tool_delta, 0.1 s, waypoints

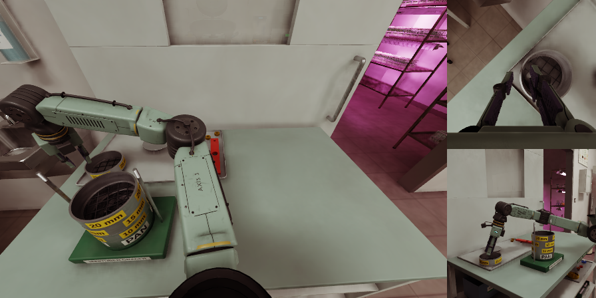R -512 389 403, -27 94 23, 65 0 76, 32. Base. Head -3 40. Camera 488, 0 64 77, 100 0 0

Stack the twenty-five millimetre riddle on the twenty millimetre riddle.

R498500507500500500500 B500500500 E499500
